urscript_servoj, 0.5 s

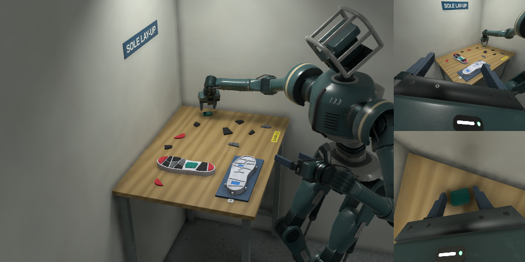R joints -21 63 36 63 -143 79 67, 211 -810 41, -13 -44 -89, -97 25 1, 62. L joints 23 46 5 109 -55 75 -65, 427 207 341, 18 -98 -7, -94 -15 -31, 110. Torso joints 409. Base. Camera 1263 1256 1179, -37 -79 -49, -89 45 -4
servoj([-0.3582, 1.1034, 0.6273, 1.0937, -2.5031, 1.3712, 1.1641]) # right
rq_move(112) # right
servoj([0.4071, 0.7951, 0.0819, 1.9070, -0.9639, 1.3013, -1.1379]) # left
rq_move(0) # left
set_torso([0.409])
set_base([0.000, 0.000, 0.0000])

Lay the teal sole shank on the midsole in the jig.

servoj([-0.3194, 1.0870, 0.5675, 1.0606, -2.5070, 1.3246, 1.1778]) # right
set_base([0.000, 0.000, -0.0001])
